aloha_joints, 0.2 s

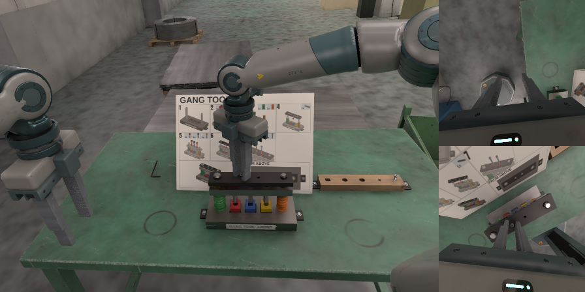R joints 130 5 -123 81 -44 75 116, 616 15 1013, 0 0 -100, -86 -51 0, 19. L joints 148 57 -124 108 -58 98 113, 486 378 1087, 0 1 -100, 94 -35 0, 57. Torso joints 563. Base. Camera 45 193 1485, 82 -18 -54, -26 -96 -7
[2.578, 0.993, -2.164, 1.877, -1.018, 1.712, 1.979, 0.44, 2.269, 0.086, -2.154, 1.406, -0.774, 1.303, 2.033, 0.15, 0.563, 0.000, 0.000, 0.000]

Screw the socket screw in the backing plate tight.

[2.578, 0.993, -2.164, 1.876, -1.018, 1.712, 1.978, 0.44, 2.195, 0.130, -2.023, 1.407, -0.896, 1.381, 1.470, 0.15, 0.563, 0.000, 0.000, 0.000]
